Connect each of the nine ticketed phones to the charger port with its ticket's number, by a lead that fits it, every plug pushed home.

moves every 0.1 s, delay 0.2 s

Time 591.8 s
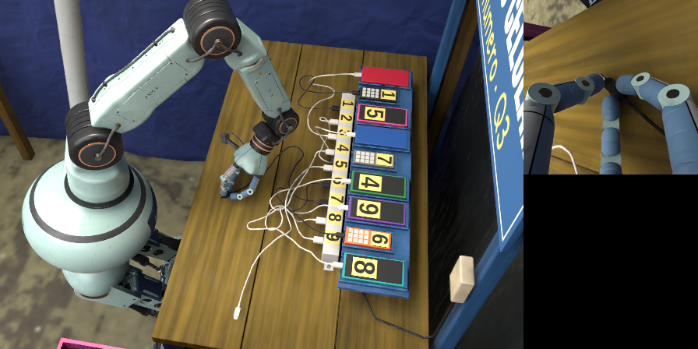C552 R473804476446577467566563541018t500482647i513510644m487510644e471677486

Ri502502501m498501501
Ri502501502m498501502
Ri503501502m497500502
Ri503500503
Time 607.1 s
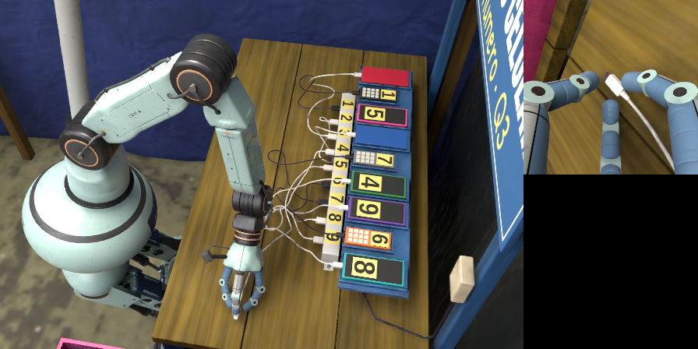C552 R480803393485571431515571569024t500479647i517510646m483509646e469675449

Rm499502501
hold
Rm498503501
Rt500506499i497500501m504500500
R500502500m504500501
R500503500t500506500i497499501m504499501
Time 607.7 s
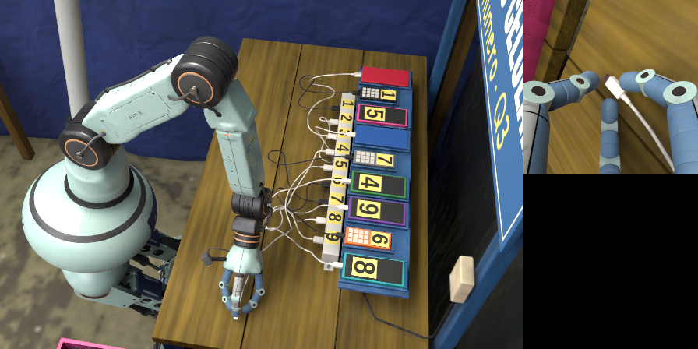C552 R480803393486571431515571569022t500480647i516508646m483508646e470676449

Rt500504500i496499500m504499500
Rt500504500i496500500m505499500
R500502499t500501500i499502500m501501500
Rt500503498i495500498m505499498
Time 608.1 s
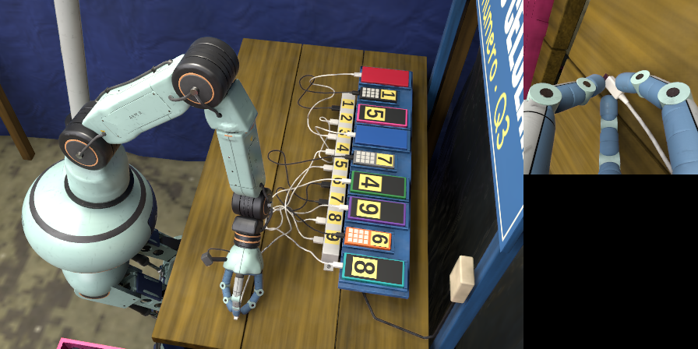C552 R480804393485571431515571569011t500487646i513505646m487505646e470676449

Rt500505497i492498496m508498496
hold
hold
hold
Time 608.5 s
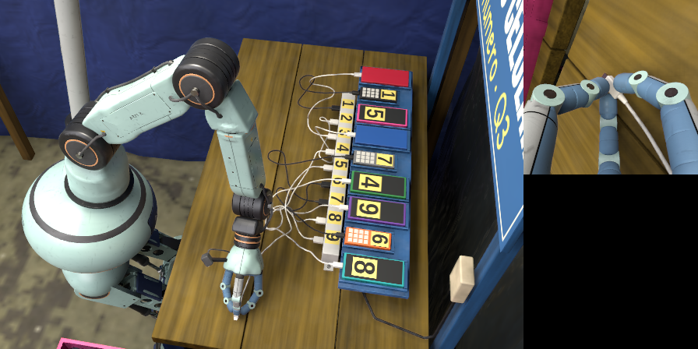C552 R480804393485571431515570569006t500492644i513504645m488503646e470676449

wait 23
R500493501t500501499i490498496m510498495
R500484502500499500500t500502499m510497495
R500475505500497500500i490498495
R502469510500495500500
